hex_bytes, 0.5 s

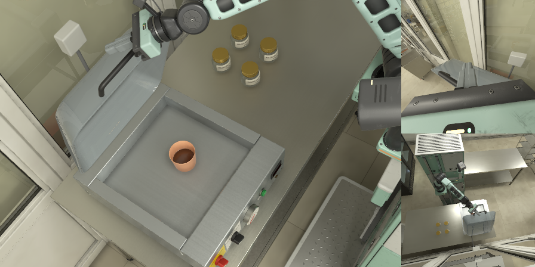R -315 852 723, -94 33 -8, -9 0 100, 0. Camera 1469, -10 87 49, 99 12 0

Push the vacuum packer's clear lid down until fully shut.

5A660A6747BD7B4806FFF
